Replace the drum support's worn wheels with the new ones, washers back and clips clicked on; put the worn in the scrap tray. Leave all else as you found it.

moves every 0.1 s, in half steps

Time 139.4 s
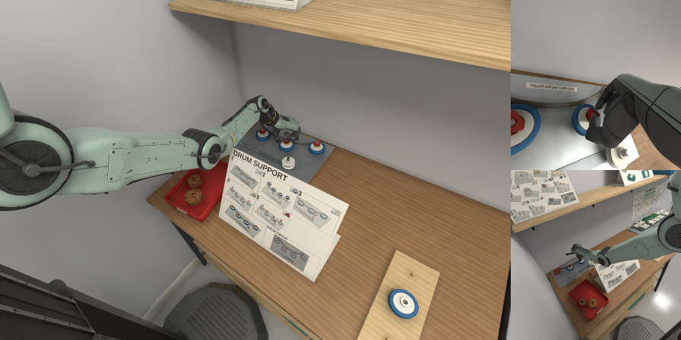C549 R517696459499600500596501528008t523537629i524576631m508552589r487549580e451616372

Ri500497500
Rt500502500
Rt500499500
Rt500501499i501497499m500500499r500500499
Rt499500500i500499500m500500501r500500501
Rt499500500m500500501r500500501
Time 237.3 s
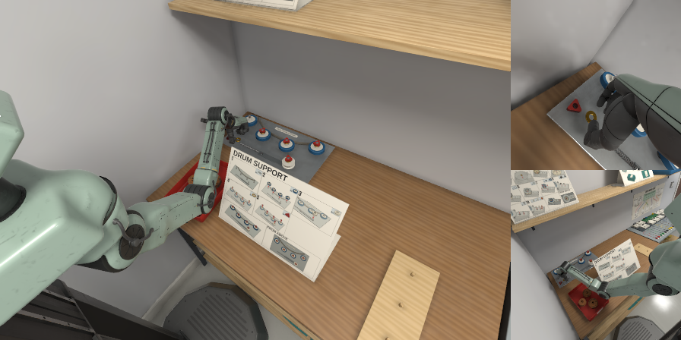C549 R458707483500600500544500590020t522528628i523584630m508553590r487548580e431679375

hold
R501510498
R501518498
R501522498
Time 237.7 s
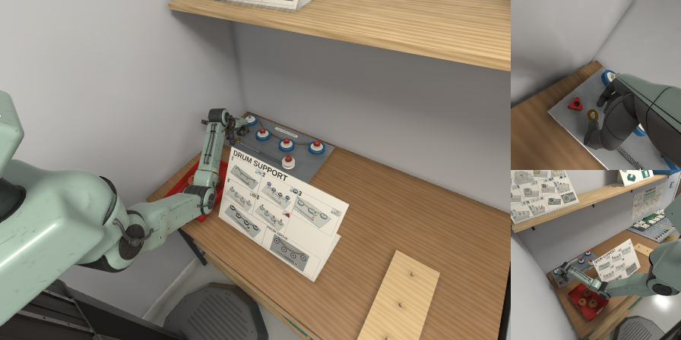C549 R458710483500600500544500590020t522528628i523584630m508553590r487548580e431680374

R500518500
R500512500
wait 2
Rt500501500i500499500
Rt500505500i500496500
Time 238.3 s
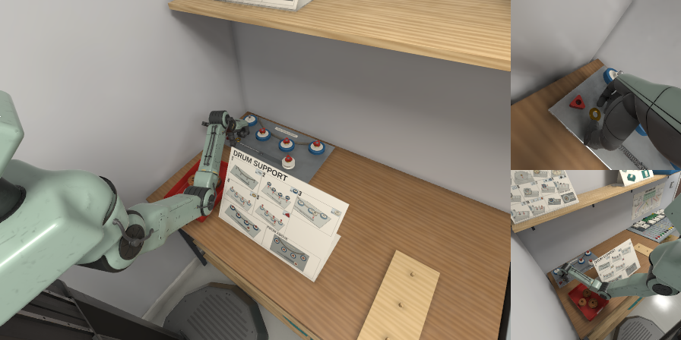C549 R458712483500600500544500590020t522528628i523584630m508553590r487548580e431681374

hold
Ri500496501
Rt500502500i500496501
Ri500496500
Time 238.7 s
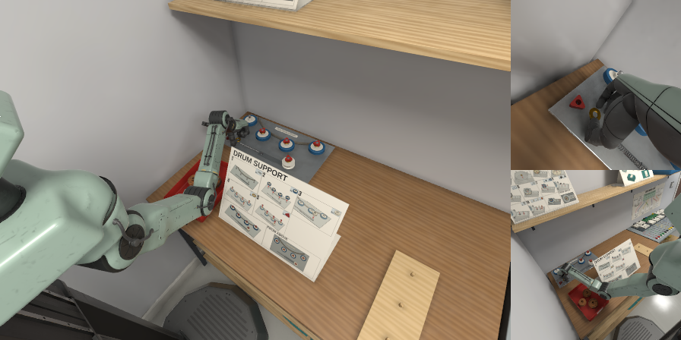C549 R458712483500600500544500590013t522534628i523578630m508552590r487548580e431681374

Rt500502500i501495500
Rt500503500i501495500
Rt500499500i500499500
R498502499t500502499i500498499m500500498r500500498
